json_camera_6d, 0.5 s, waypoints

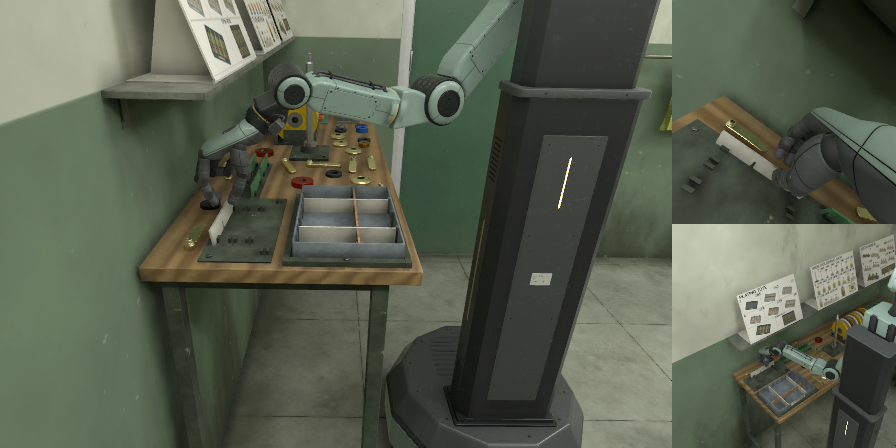R -232 -57 935, -9 90 42, -100 -8 -5, 14, tips 19 39 149, 30 73 150, 9 73 149, -13 49 79. Base. Camera 407, 2 -90 -43
{"arm": {"position": [-0.232, -0.057, 0.935], "rotation": [0.008, 0.426, -0.905, -0.996, -0.080, -0.046], "gripper": 0.014, "thumb": [0.019, 0.039, 0.149], "index": [0.030, 0.073, 0.150], "middle": [0.009, 0.073, 0.149], "ring": [-0.013, 0.049, 0.079]}, "base": [0.000, 0.000, 0.000]}

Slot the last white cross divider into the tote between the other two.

{"arm": {"position": [-0.234, -0.037, 0.946], "rotation": [0.009, 0.427, -0.904, -0.996, -0.080, -0.047], "gripper": 0.015, "thumb": [0.019, 0.040, 0.149], "index": [0.030, 0.073, 0.150], "middle": [0.009, 0.073, 0.149], "ring": [-0.013, 0.049, 0.079]}, "base": [0.000, 0.000, 0.000]}
